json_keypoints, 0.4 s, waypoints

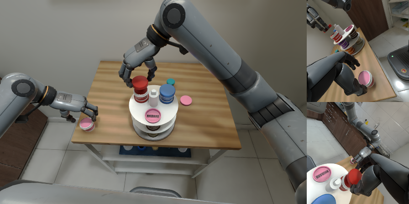R 458 84 229, 1 2 -100, -38 93 2, 48, tips 16 15 124, 27 79 125, 6 78 124, -14 43 57. L 378 306 76, 1 -1 -100, -26 97 -1, 62, tips 17 -8 124, 27 -86 125, 6 -86 125, -13 -40 67. Base. Head 5 55. Camera 122 7 590, 57 5 -82, 9 -100 0
{"right": {"points": [456.9, 80.9, 349.1, 471.1, 52.5, 228.6, 445.6, 115.0, 229.8], "thumb": [16.0, 14.6, 123.7], "index": [26.5, 79.4, 124.8], "middle": [5.6, 77.8, 124.4], "ring": [-13.5, 42.6, 56.6]}, "left": {"points": [377.6, 307.3, 196.2, 367.5, 345.8, 75.8, 388.9, 266.6, 76.6], "thumb": [16.9, -7.6, 123.6], "index": [27.2, -86.3, 125.1], "middle": [5.6, -85.9, 124.8], "ring": [-13.1, -40.4, 66.7]}, "base": [0.0, 0.0, 0.000], "head": [0.095, 0.960]}

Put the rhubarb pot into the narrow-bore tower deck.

{"right": {"points": [454.5, 78.9, 319.3, 467.8, 58.6, 198.8, 447.9, 107.4, 199.9], "thumb": [20.1, 52.6, 112.7], "index": [24.5, 59.4, 120.8], "middle": [5.6, 58.8, 118.4], "ring": [-13.4, 42.7, 56.5]}, "left": {"points": [377.7, 307.8, 160.2, 367.7, 346.5, 39.7, 389.1, 267.0, 40.6], "thumb": [16.8, -7.9, 123.7], "index": [27.1, -86.3, 125.1], "middle": [5.6, -86.6, 124.8], "ring": [-13.3, -40.4, 66.8]}, "head": [0.092, 0.959]}
